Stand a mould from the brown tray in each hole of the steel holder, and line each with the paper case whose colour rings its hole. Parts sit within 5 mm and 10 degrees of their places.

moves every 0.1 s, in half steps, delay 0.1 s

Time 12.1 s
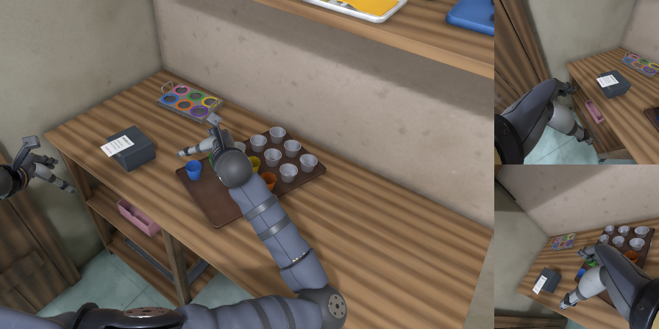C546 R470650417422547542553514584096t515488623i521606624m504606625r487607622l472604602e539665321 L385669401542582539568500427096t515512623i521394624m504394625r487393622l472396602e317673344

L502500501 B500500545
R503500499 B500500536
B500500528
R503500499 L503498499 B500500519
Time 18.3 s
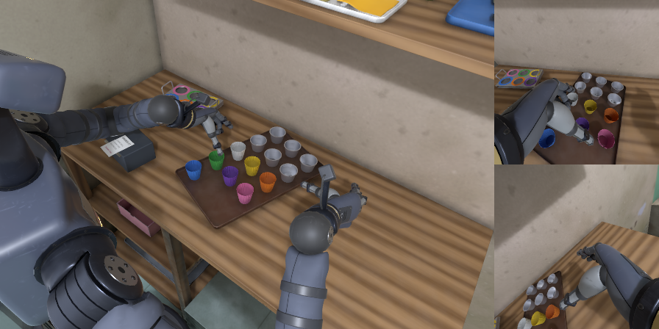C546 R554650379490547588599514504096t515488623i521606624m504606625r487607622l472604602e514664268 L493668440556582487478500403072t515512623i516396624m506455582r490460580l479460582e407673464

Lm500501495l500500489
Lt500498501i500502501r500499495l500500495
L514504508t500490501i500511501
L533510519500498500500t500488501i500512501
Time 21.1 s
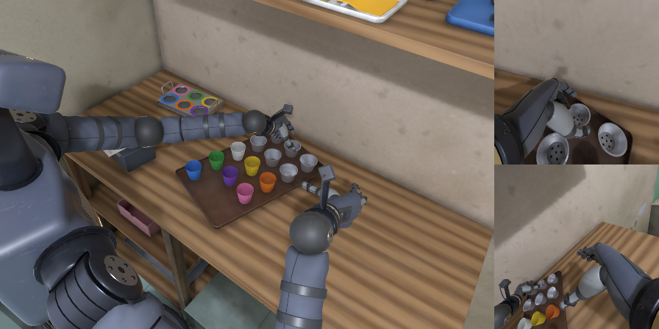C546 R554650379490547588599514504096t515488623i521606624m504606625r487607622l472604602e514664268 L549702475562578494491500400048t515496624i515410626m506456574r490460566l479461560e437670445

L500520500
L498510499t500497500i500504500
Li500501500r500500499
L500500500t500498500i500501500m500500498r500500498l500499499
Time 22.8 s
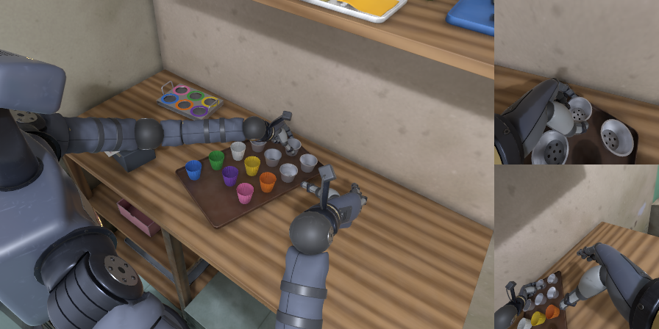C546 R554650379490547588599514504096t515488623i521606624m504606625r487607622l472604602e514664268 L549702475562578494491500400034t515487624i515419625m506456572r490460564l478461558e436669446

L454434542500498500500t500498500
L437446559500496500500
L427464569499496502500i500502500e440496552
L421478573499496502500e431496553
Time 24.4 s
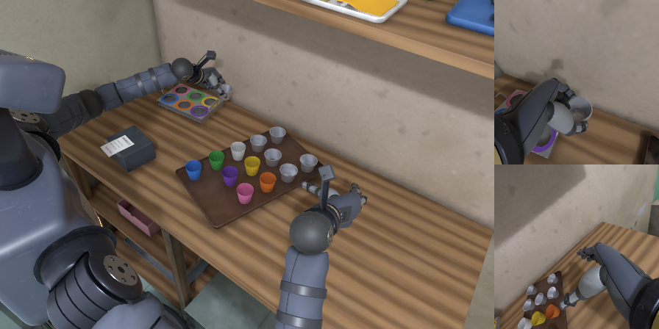C546 R554650379490547588599514504096t515488623i521606624m504606625r487607622l472604602e514664268 L485688534562579501502500400031t515485625i515421626m506456572r490460564l478461558e383664473

L444516551500496500500e468490505
L464518533
L480518518
L491512507
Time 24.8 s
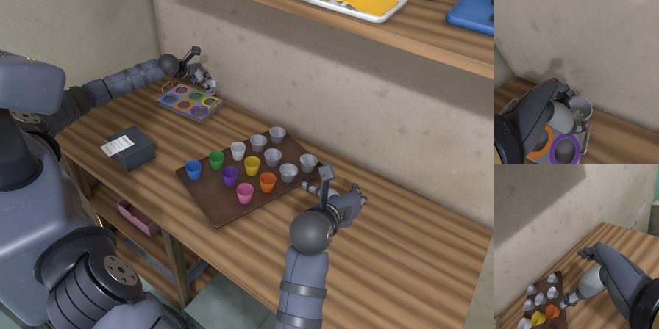C546 R554650379490547588599514504096t515488623i521606624m504606625r487607622l472604602e514664268 L475692544562579502504500400031t515485625i515421626m506456572r490460564l478461558e378664473

hold
hold
hold
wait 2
L503500499
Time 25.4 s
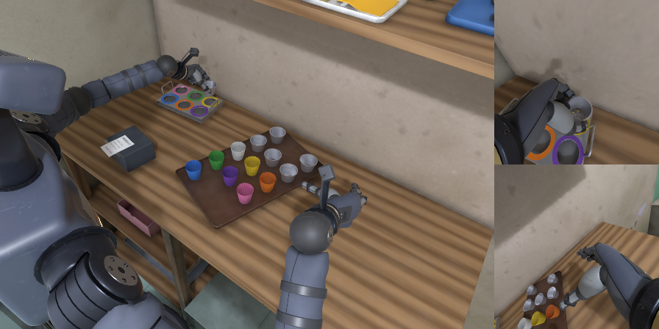C546 R554650379490547588599514504096t515488623i521606624m504606625r487607622l472604602e514664268 L474693544562579503504500400031t515485625i515421626m506456572r490460564l478461558e378664473

hold
hold
hold
L500524500501500496500
L500546500502500494500
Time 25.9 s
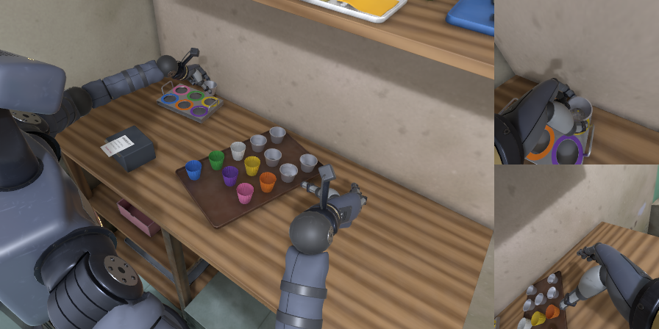C546 R554650379490547588599514504096t515488623i521606624m504606625r487607622l472604602e514664268 L475693544562578503504500400031t515485625i515421626m506456572r490460564l478461558e378665473

L500556500
L500548500501498498500
L500538500
L498528499
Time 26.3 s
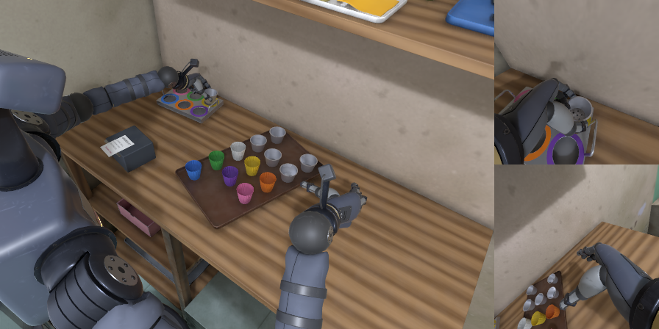C546 R554650379490547588599514504096t515488623i521606624m504606625r487607622l472604602e514664268 L475704544564577504505501400031t515485625i515421626m506456572r490460564l478461558e379669471

L501516498t500499500i500501500
Lt500501500i500499500
L500502500t500502500i500498500
Lt500504500i500496500
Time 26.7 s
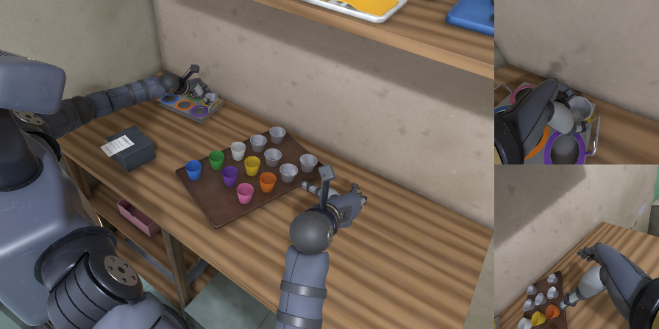C546 R554650379490547588599514504096t515488623i521606624m504606625r487607622l472604602e514664268 L475707544564577504505501400032t515486625i515420626m506456572r490460564l478461558e379670470

Lt500505500i500495500
Lt500508500i500493500m500500501r500500501l500500501
Lt500506500m500500502r500500502
hold
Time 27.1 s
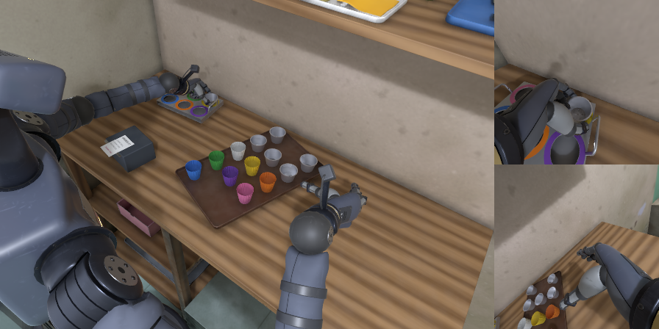C546 R554650379490547588599514504096t515488623i521606624m504606625r487607622l472604602e514664268 L475707544564577504505501400042t515492625i515414626m506456572r490460564l478461558e379670470

L500496500l501500501
L501476498m500500501r500500501
L505454493500502500500
L519442473500508500500
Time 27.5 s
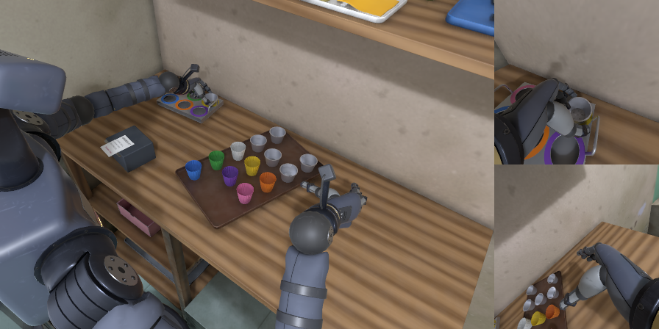C546 R554650379490547588599514504096t515488623i521606624m504606625r487607622l472604602e514664268 L475704544564577504505501400045t515494625i515412626m506456574r490460566l479461559e379668471

L536442450499512502500e501480509
L552456430499514502500e511488506
L560470420501518503500
L564486415500520504500
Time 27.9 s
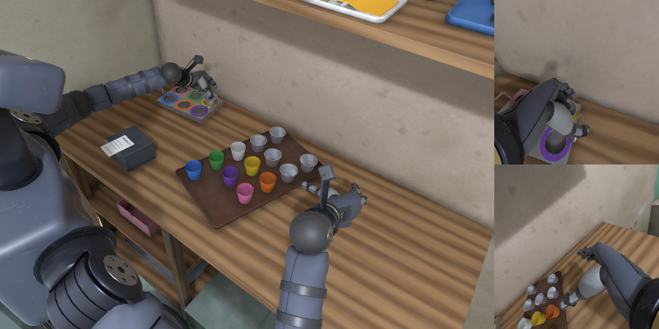C546 R554650379490547588599514504096t515488623i521606624m504606625r487607622l472604602e514664268 L484693532563578498496501400045t515494625i515412626m506456574r490460566l479461559e380666472

L564490415499520504500
L563496413499518504500
L563500413501518503500e539508493
L565500413501520503500e541506492
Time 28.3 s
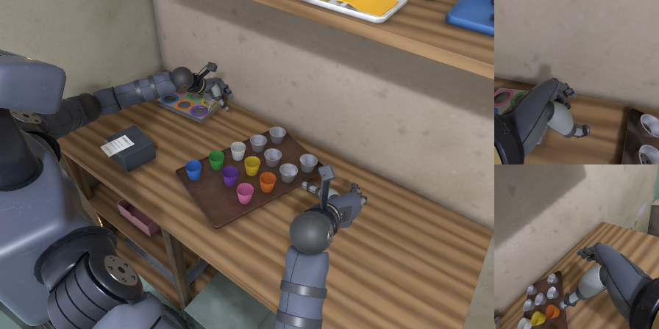C546 R554650379490547588599514504096t515488623i521606624m504606625r487607622l472604602e514664268 L497691512560579489482501402045t515494625i515412626m506456574r490460566l479461559e388669471

L564500415499520504500e547506490
L562504415499518504500e549506489
L562506416501518503500
L554506426501516503500
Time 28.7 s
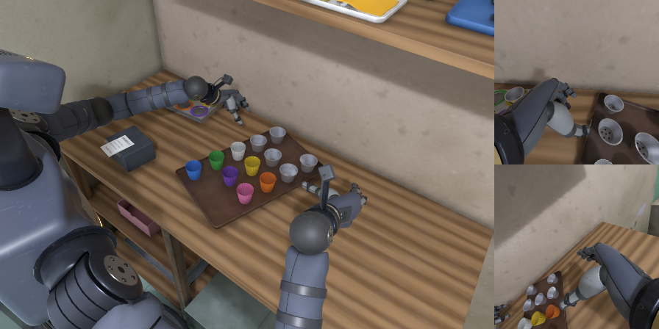C546 R554650379490547588599514504096t515488623i521606624m504606625r487607622l472604602e514664268 L511692493556581481468500405045t515494625i515412626m506456574r490460566l479461559e399670468

L544510440499514502500
L530514460499510502500
L517516479
L506508489500502500500
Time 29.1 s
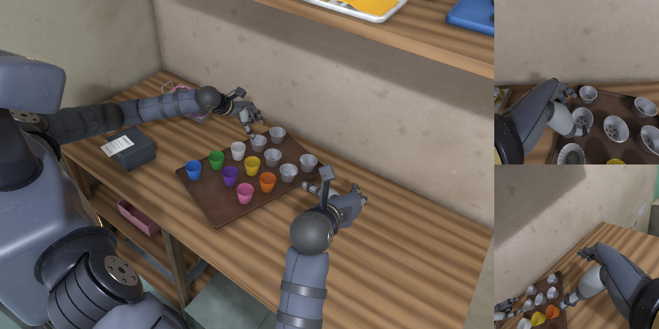C546 R554650379490547588599514504096t515488623i521606624m504606625r487607622l472604602e514664268 L520695482552582476459500409045t515494625i515412626m506456574r490460566l479461559e405672465

hold
hold
L499500502
L499504502
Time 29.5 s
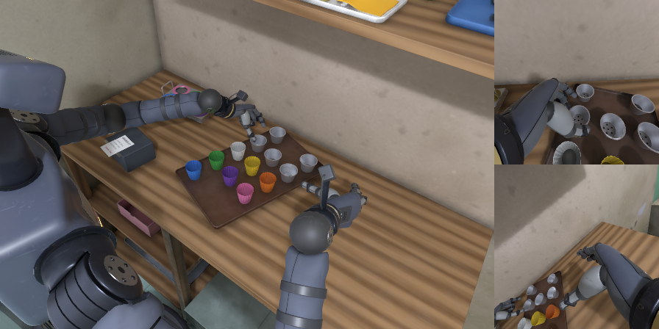C546 R554650379490547588599514504096t515488623i521606624m504606625r487607622l472604602e514664268 L520695481552582476459500409045t515494625i515412626m506456574r490460566l479461559e405672465

L499518502
L498534499
L498540499
L500534500t500497500i500503500
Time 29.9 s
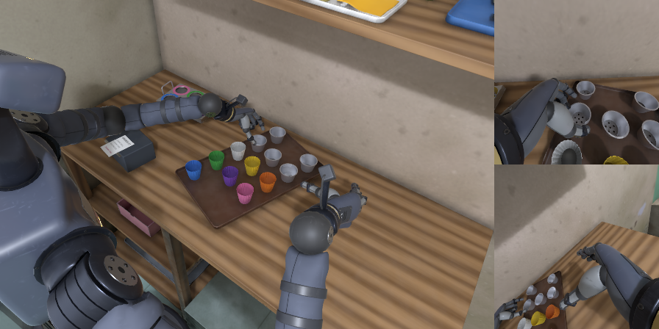C546 R554650379490547588599514504096t515488623i521606624m504606625r487607622l472604602e514664268 L520701481552582476459500409045t515494625i515412626m506456574r490460566l479461559e404675464

L500526500t500496500i500504500
L500518500
Lt500501500i501500500
Lt500499500i500501500m500500499r500500499l500500499
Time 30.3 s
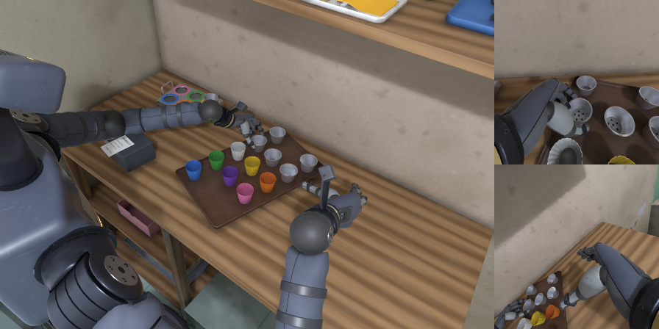C546 R554650379490547588599514504096t515488623i521606624m504606625r487607622l472604602e514664268 L520706481552582476459500409040t515491625i515416626m506456574r490460566l479461559e404676463

Li500503500m501500500r499500500l500501500
Lt500497500i500504500m500500501
Lt500496500i500505500m500500501r500500501l500500501
Li500505500
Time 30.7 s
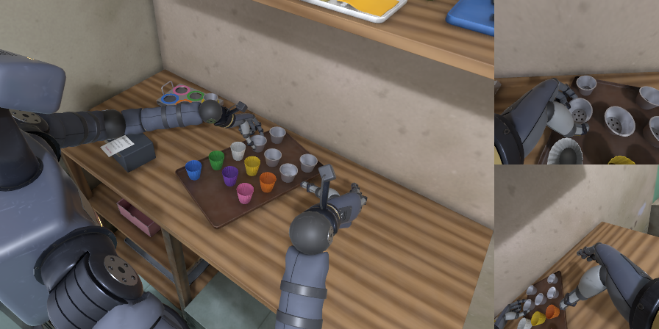C546 R554650379490547588599514504096t515488623i521606624m504606625r487607622l472604602e514664268 L520705481552582476459500409036t515489625i515420626m506457575r490460566l479461560e404676463

Lt500497500i500505500
Lt500499500i500502500m500500499
Lm500500498r500500498l500500499
Ll500500498
Lt500497500i500502500m500500498r500500498
hold
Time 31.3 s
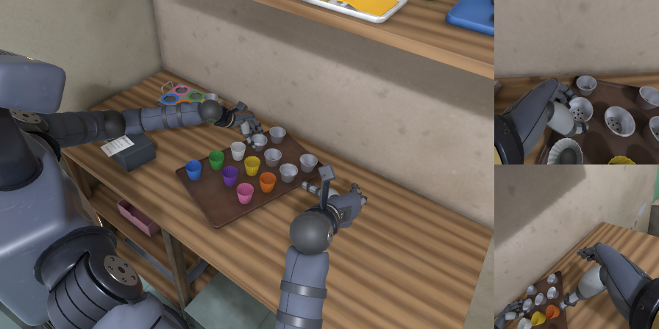C546 R554650379490547588599514504096t515488623i521606624m504606625r487607622l472604602e514664268 L520705481552582476459500409035t515489625i515421626m506456572r490460564l478461558e404676463

Lr500499499l501500499
L500496500t501498500m500500499
L498478499
L494458504500498500500e497480514
L478442519500492500500
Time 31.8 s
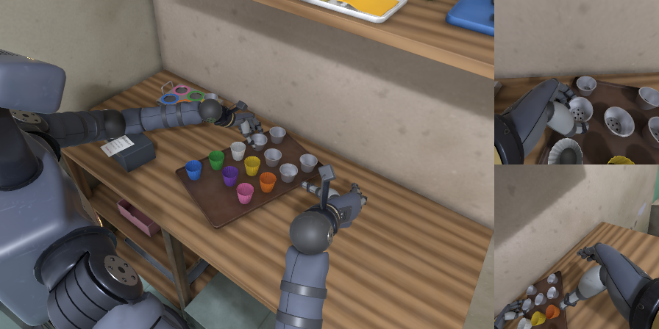C546 R554650379490547588599514504096t515488623i521606624m504606625r487607622l472604602e514664268 L520701481552582477459500409035t515489625i515421626m506456571r490459564l479461557e404674464

L457438533498486499500
L438450549498482499500
L427466558498478499500
L423480563498474499500
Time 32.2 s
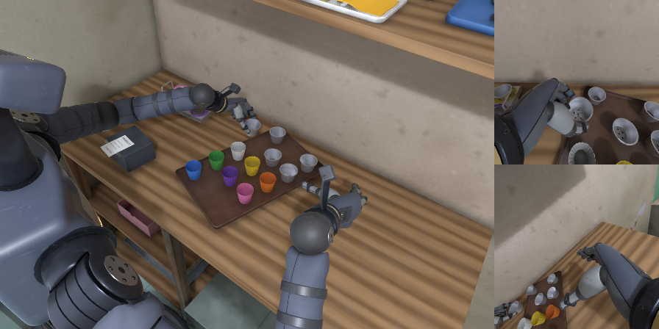C546 R554650379490547588599514504096t515488623i521606624m504606625r487607622l472604602e514664268 L509691490555581482470499405035t515489625i515421626m506456571r490459564l479461557e395671469

L422490565498474499500e439488515
L422496565498474499500e437486513
L420498564498474499500e441488510
L419502566498474499500e442490506
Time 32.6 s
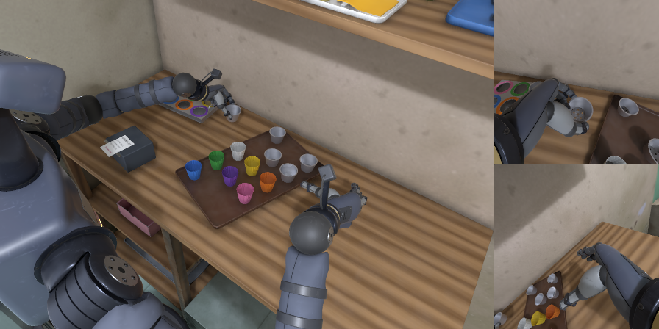C546 R554650379490547588599514504096t515488623i521606624m504606625r487607622l472604602e514664268 L492689504559581492490498401035t515489625i515421626m506456571r490459564l479461557e382668471

L421502566498474499500t499498500e445488503
L422504565500474500500e450486502
L423506561500476500500
L434508554498478499500
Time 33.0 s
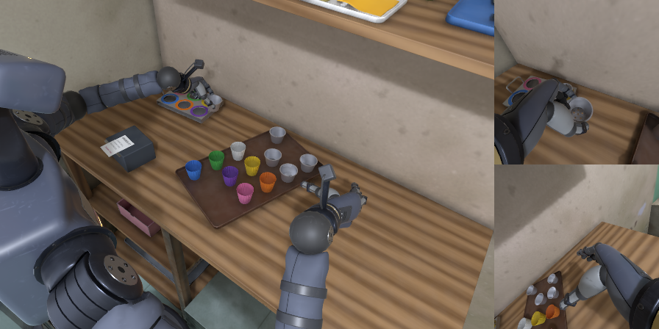C546 R554650379490547588599514504096t515488623i521606624m504606625r487607622l472604602e514664268 L475689519559580503509497400035t515489625i515421626m506456571r490459564l479461557e370665472

L447512544498482499500
L466516528500488500500
L481514516502492501500
L492508505
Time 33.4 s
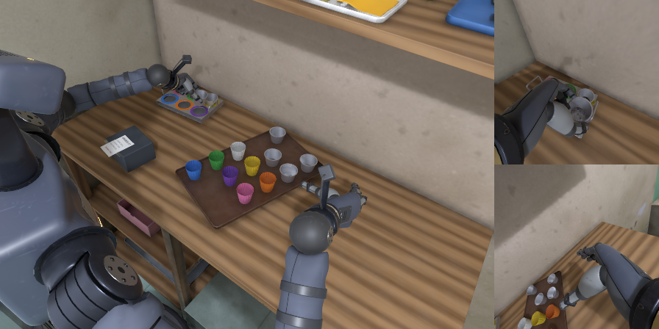C546 R554650379490547588599514504096t515488623i521606624m504606625r487607622l472604602e514664268 L465692528559580510520496402035t514489625i515421626m506456571r490459564l479461557e366665471

L497502501
hold
hold
L500522500499500497500
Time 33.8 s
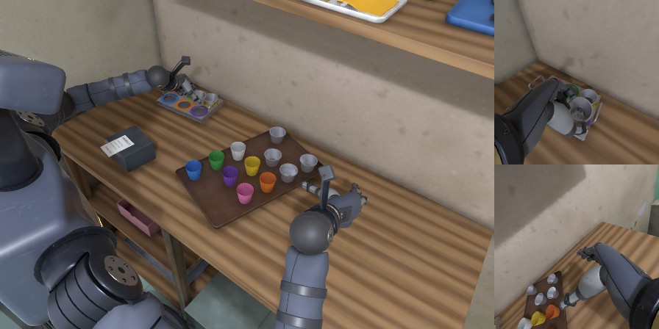C546 R554650379490547588599514504096t515488623i521606624m504606625r487607622l472604602e514664268 L464693528559580511522497402035t514489625i515421626m506456571r490459564l479461557e366665471

L500544500497500497500
L500550500
L500544500
L498536499
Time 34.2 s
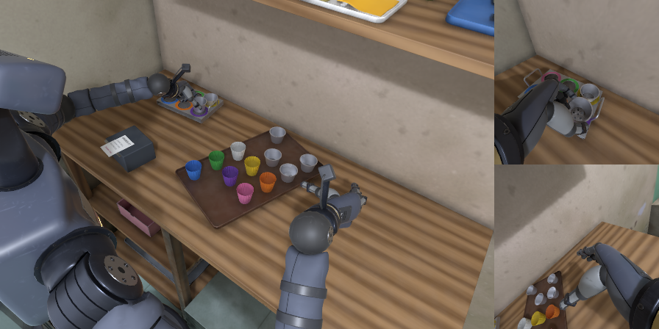C546 R554650379490547588599514504096t515488623i521606624m504606625r487607622l472604602e514664268 L464702528560579509522495402035t514489625i515421626m506456571r490459564l479461557e365668470

L500524500
L500516500t500499500i500501500
Lt500501500i500499500
L500502500t500502500i500498500
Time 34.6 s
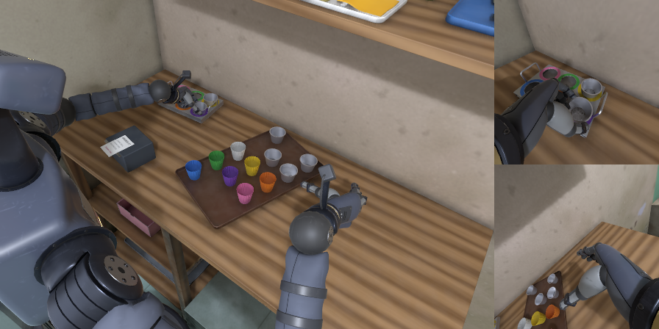C546 R554650379490547588599514504096t515488623i521606624m504606625r487607622l472604602e514664268 L464706528560579509521495402035t514489625i515421626m506456571r490459564l479461557e366670469

Lt500504500i500496500e497492503
Lt500505500i500494500
Li500493500m500500502r500500501l500500501
Lr500500502
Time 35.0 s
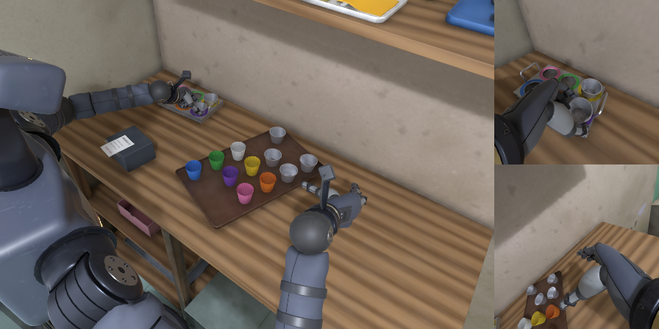C546 R554650379490547588599514504096t515488623i521606624m504606625r487607622l472604602e514664268 L464706528560579510522495402043t514494625i515414626m506456572r490459564l479461558e365669469

L501496498t501501500m500500502l500500502
L503478499
L510456495501502498500m500500501
L538450480
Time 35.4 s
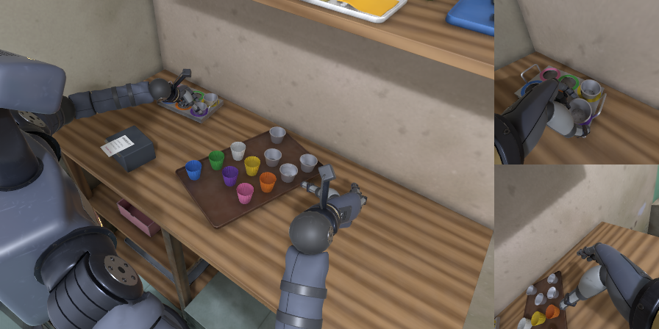C546 R554650379490547588599514504096t515488623i521606624m504606625r487607622l472604602e514664268 L465702528561579509521495402045t515495625i515412626m506456574r490459566l479461559e366668470

L568454466502504501500
L589468457
L597482453502504501500
L598492450502504501500e586512492
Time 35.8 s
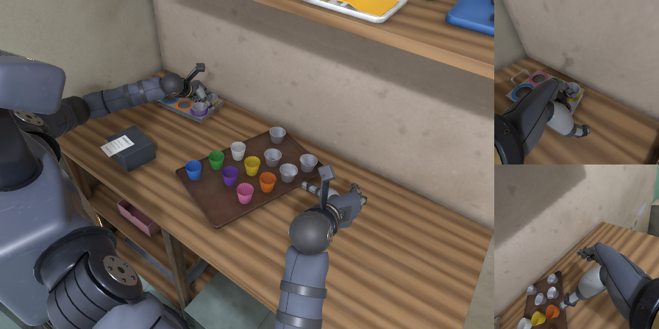C546 R554650379490547588599514504096t515488623i521606624m504606625r487607622l472604602e514664268 L483694519561579508518496402045t515495625i515412626m506456574r490459566l479461559e381671470

L598494451503504499500e588508488
L598496451503504499500e588508482
L598500450502504501500e590504478
L598500450502504501500
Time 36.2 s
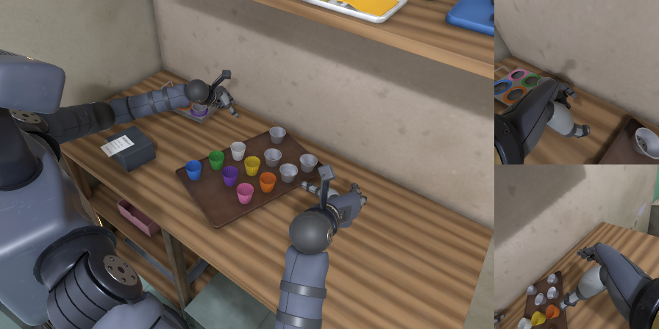C546 R554650379490547588599514504096t515488623i521606624m504606625r487607622l472604602e514664268 L507694507561579508515498401045t515495625i515412626m506456574r490459566l479461559e401672466

L598500451501504498500
L598502451501504498500
L593502452503504499500
L585502457503504499500e574480464
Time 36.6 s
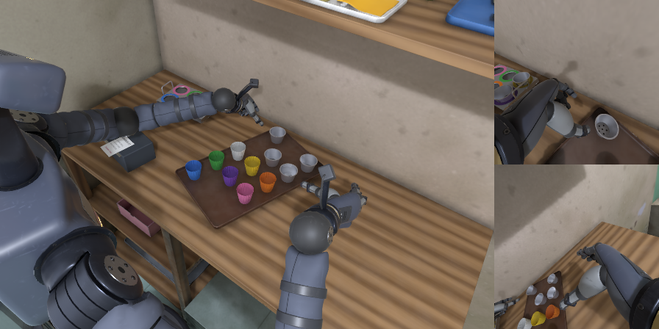C546 R554650379490547588599514504096t515488623i521606624m504606625r487607622l472604602e514664268 L526694497561579506512499401045t515495625i515412626m506456574r490459566l479461559e420671458

L568504466502504501500
L548506475
L527508485
L513504494
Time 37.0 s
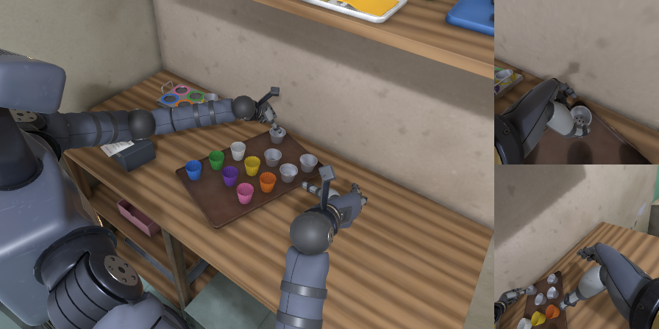C546 R554650379490547588599514504096t515488623i521606624m504606625r487607622l472604602e514664268 L537695492561579506510500401045t515495625i515412626m506456574r490459566l479461559e431668452

hold
hold
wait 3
L497500501
hold
